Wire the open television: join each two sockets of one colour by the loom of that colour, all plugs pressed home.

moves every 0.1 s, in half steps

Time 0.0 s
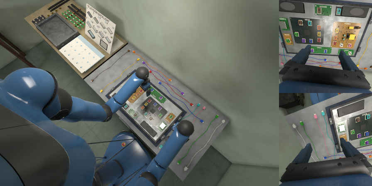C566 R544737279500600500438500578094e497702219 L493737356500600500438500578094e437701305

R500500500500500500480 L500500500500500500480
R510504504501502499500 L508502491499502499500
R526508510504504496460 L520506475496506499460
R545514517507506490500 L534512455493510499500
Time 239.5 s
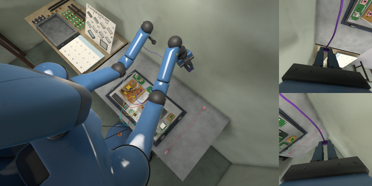C566 R572703372554582479579460547017e514683314 L489720446474591531433505426017e457696371

R499498501 B500440501
B500443500
B499448500
B499456501
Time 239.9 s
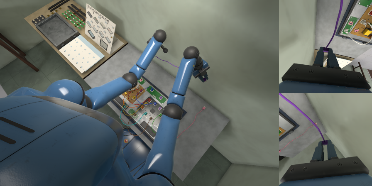C566 R590703354554582479579460547017e532682296 L506720427473591531433505426017e474696352

B500466500
B500477500
B500490500
hold
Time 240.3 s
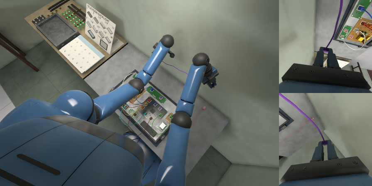C566 R598703345553582480579460547017e540682288 L515720419473591531433505426017e482696345

hold
hold
hold
hold
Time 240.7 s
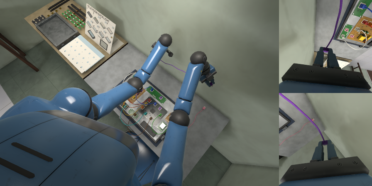C566 R596703348554582479579460547017e539682289 L512721421474592530433505426017e481696345

hold
hold
hold
hold
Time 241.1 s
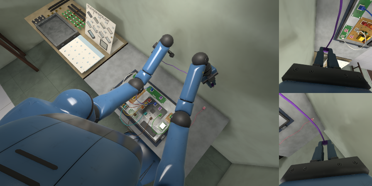C566 R598703346554582479579460547017e539682289 L514720420473591531433505426017e482696345

hold
hold
R494514495507496504500 L501508493498502493500
R484532491514490508500 L498518487494504483500
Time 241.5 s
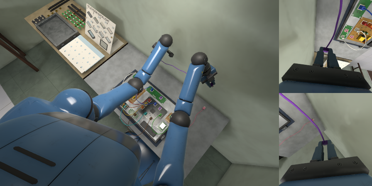C566 R596704347553583482579460547017e539684288 L513721420476592530433506426017e481697345

R472548483522482515500 L496528480491508475500
R459558476526478519500 L492534473487510467500
R446564464531476523500 L489538465484512461500
R436562454532474527500 L488536457483512460500
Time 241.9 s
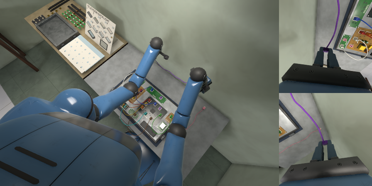C566 R588716342542590506576461551017e537704274 L512729414500598522430516430017e472707342

R429560448532472527500 L490534449480512460500
R423556448532470527500 L491530442480514460500
R415552454531470529500 L495526432480514460500
R405550458531472529500 L500522424479514461500
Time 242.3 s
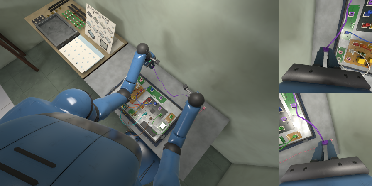C566 R571729331519591536572462559017e531723252 L510735401531595506430528434017e459717335

R398546469528474529500 L508520415476514464500
R394544479528474529500 L516520406476514464500
R392544487528474529500 L522522400476514467500
R394546494527476530500 L526528401473512470500
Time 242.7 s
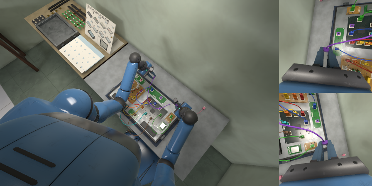C566 R551737326495584554568463563017e521732232 L512739384553584489431534436017e451726324

R402556502522480532500 L530546408472510474500
R413570512517484532500 L532564418471508481500
R436580528504490534500 L537576439469504496500
R459586538493496534500 L541582462468502508500
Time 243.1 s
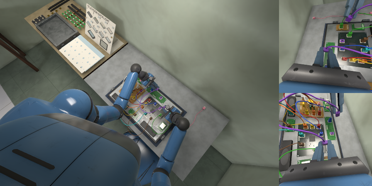C566 R529753328467570563567471568017e516734222 L520753363563569466432529432017e448730314

R479572540483498530500 L539570482471500520500
R491552533477500525500 L531550493475500524500
R497532524477500519500 L521530495481500521500
R496520513483500512500 L513516495488500516500
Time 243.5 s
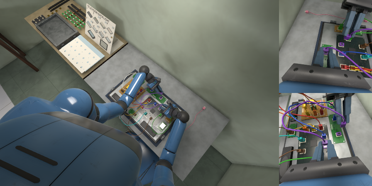C566 R526765335452570552570495571017e520732232 L527765361553570452429504429017e454726320

R497508506492500506500 L504506496495500509500
L500500497
hold
hold
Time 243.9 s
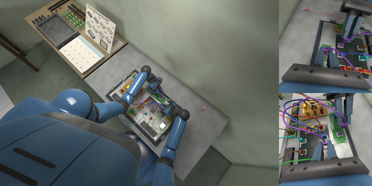C566 R526766336450571550570500571017e521731234 L528766360550571450429500429017e456725322

hold
hold
hold
R500500497 L501500499
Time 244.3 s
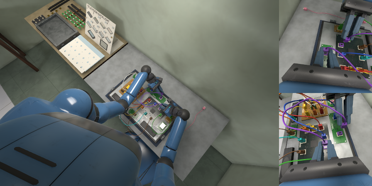C566 R526766336450571550571500571017e521731234 L528766360550571450429500429017e456725322

hold
R501498499
L500498500
hold
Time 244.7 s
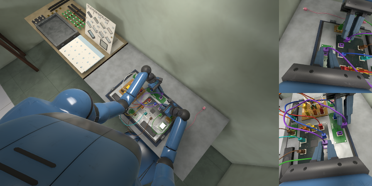C566 R526766336450571550571500571017e521731234 L528766360550571450429500429017e456725322

R499502499 L499502499
R497516494501502501500 L497516494
R495532490502502504500 L494530492
R497534492 L495532493499500499500
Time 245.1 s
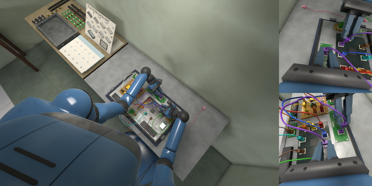C566 R525771334449570551571501570017e521732233 L527770359550570450429500429017e455726321

R500530497 L497530497
R500522500 L499522501
R500512500 L499514501
R500508500 L500508500
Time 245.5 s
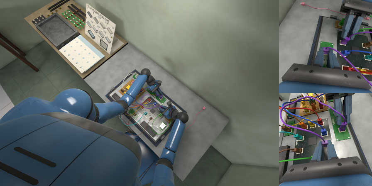C566 R525775334449569551571501570017e521732232 L527775359551570449429500429017e455726321

R499508499 L499506499
L500504500
hold
L500504500
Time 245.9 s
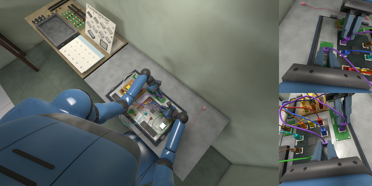C566 R525775334449569551571500570017e521732232 L527775359551570449429500429017e455726321

hold
hold
hold
hold
R500510500 L501508499
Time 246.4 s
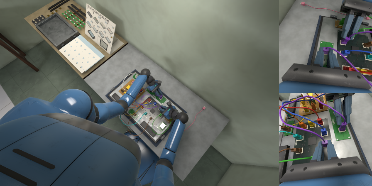C566 R525775334449569551571500570017e521732232 L527775359551570449429500429017e455726321

R499516499 L501514499
R499520499 L501518499
R499524501 L501524499
R499530501 L501526499
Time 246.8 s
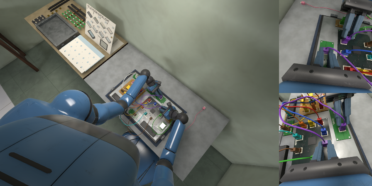C566 R525776334449568552571500570017e521732232 L527776359552569450429501429017e456725322

R499530501 L501524499
R499530501
hold
R499520501 L501520499
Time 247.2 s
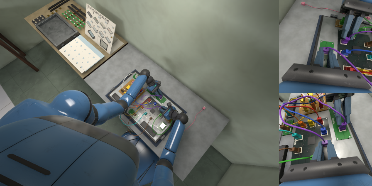C566 R525777334449568552571500570017e521731233 L527776359552569449429501429017e456725322

R499516501 L501516499
R500512500 L501512499
R500510500 L501510499502500504500
L501508499
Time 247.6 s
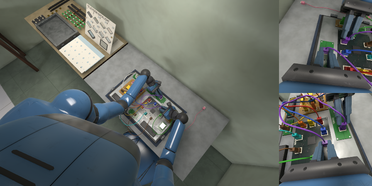C566 R525777334449569552571500570017e521732232 L527776359551570450429500429017e456726322

R500508500
hold
R500508500499500499500
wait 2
R500504500 L500504500
R500502500499500499510 L500500500500500503510
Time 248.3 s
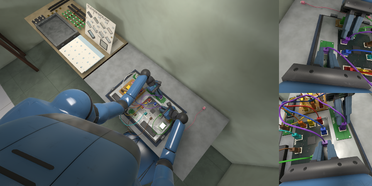C566 R525777334449569552571500570017e521732232 L527776359551570450429500429017e455726321

R500500500499500499508 L500500500500500503508
hold
L499500499500500500500
hold
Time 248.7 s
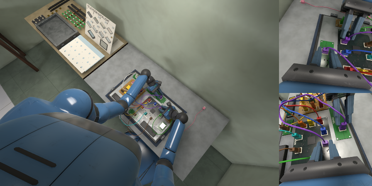C566 R525777334449569551571500570025e521732232 L527776359550570450429500429026e455726321

hold
hold
hold
R511486488 L490484510
R522468477 L478468523500498500500
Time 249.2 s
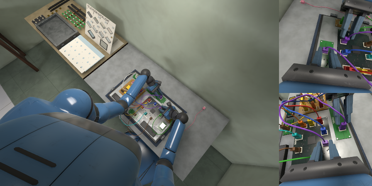C566 R526775333449570551571500570025e521732232 L526775360550570450429500429025e455726321

R534452466502496491500 L465450535496492499500
R544440459505492483500 L456438541493486499500
R549428453509488476500 L455426546489482500500
R551418454512484470503 L461420548484480499503
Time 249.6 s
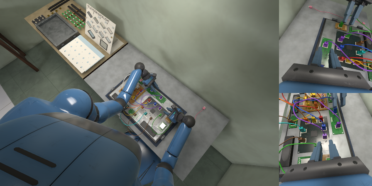C566 R534765326454572551568492573025e520733227 L519764367554568451435497424025e452725325

R554412465513484466500 L486418550482480502500
R558414475511482461500 L513422548479480505500
R566430488512482457500 L538438535478484509500
R571452500512482454500 L556458522476488514500
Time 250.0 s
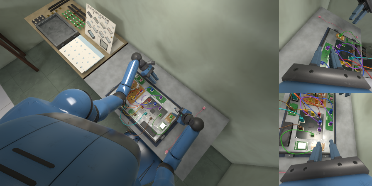C566 R548745319471579554550465579028e523732228 L519746378560562450449482416028e454719334

R572478507508482453500 L564480505477492516500
R573498513505482453500 L565498489478496518500
R573516516502482453500 L563512476480498519500
R574528517501482452500 L560520468480500519500
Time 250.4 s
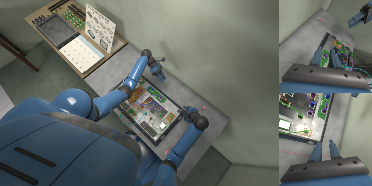C566 R564743321492583555522448582028e526731232 L533744377554561441456461419028e464711341

R573540518498480452500 L558524461482500519500
R572546520497478453500 L558524455487500518500
R570550521495478455500 L555524450489502515500
R569550520493478455500 L552522447491502513500
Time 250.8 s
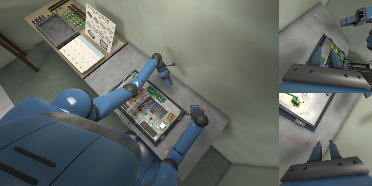C566 R580753325512584553490448585028e527730234 L546750367545560434462446425028e473706341

R567550521491478454500 L549520444493502510500
R566550523490476455500 L547516443496504507500
R565550522488476457500 L544514440497506506500
R565546522490476458500 L542510440500506503500
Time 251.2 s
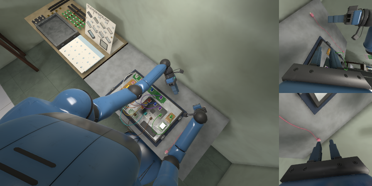C566 R593763329529581550462461584028e530729237 L555753356539560430463441428028e480705337

R563546520487474458500 L540506442503508500500
R560542517486474460500 L539504443501510499500
R552536515487478464500 L533502449501510496500
R543528515490482469500 L527502459501508496500
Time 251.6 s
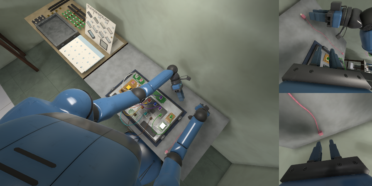C566 R608773334545575549436488576028e533727241 L565755342534561428458442431028e485705332

R532522510493486478500 L519500471501508496500
R521514506495490485500 L513498480
R509508502497496492500 L505498488501502499500
hold
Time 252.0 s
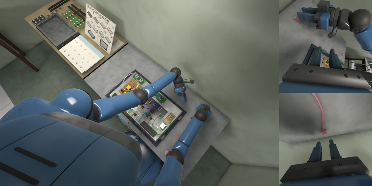C566 R613777336550571550430500571028e536725244 L568755337532561427454443432028e488704330

R497498500500500500500
R500498500 L500500500
hold
hold
hold
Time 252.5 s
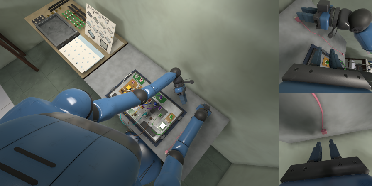C566 R613777336550571550430500571028e536725244 L568755337532561427454443432028e488704330

R500518500500496500500
R499536501501494499500
R499540501501494499500
R500536500
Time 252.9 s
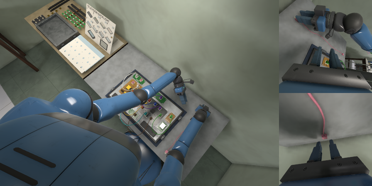C566 R613783336549570552427500569028e536725244 L568755337533561428454443432028e488704330

R499528499
R499520499
R500510500
R500504500
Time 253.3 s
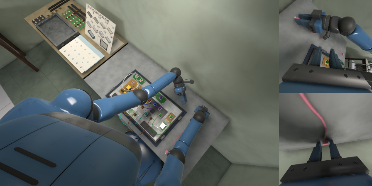C566 R613788336549570552427500568028e537724245 L568755337532561428454443432028e488704330

R500502500
hold
hold
R500502500499500501472
hold
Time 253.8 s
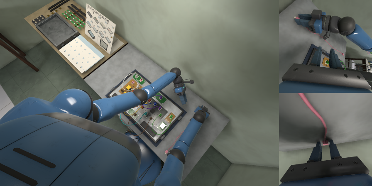C566 R613788336548570552427500568028e537724245 L568755337532561428454443432028e488704330

hold
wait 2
R500502500
hold
hold
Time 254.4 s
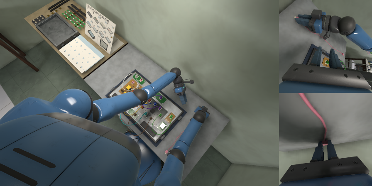C566 R613788336548571552427500568017e537724245 L568755337532561428454443432028e488704330

R499486499 L509496487501508496500
R497470494 L519492474504518490500
R502458489503502500500 L527488457508528486500
R510458477507504501500 L529486442508536483500
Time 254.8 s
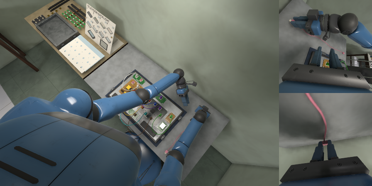C566 R613783335548571552427500568017e536725243 L570754333529561426445447435028e492701329

R519466468510506504500 L525484425506544481500
R523478461512508505500 L514486417504548481500
R524486462510506507500 L497492418502548483500
R523490464507502510500 L483498421502548486500
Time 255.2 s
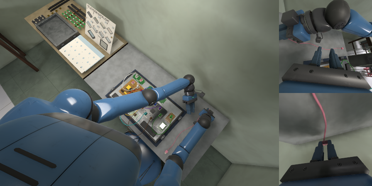C566 R618777327548568555431491572017e535728237 L574751314509561421417460460028e501693324

R519490468505500513500 L470504423501550487500
R513492471501498514500 L464508424498552487500
R509492476496496516500 L459516421497550489500
R503490479494492519500 L456526421497550489500
